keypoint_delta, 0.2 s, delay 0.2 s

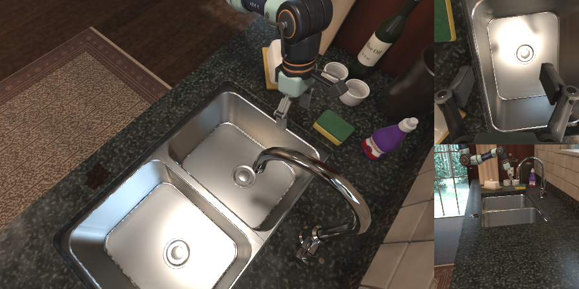R 198 498 319, 18 95 -27, -72 -6 -70, 84. Base. Camera 836, 2 90 43, 100 -2 0

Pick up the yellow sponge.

R574515530514493504514504504
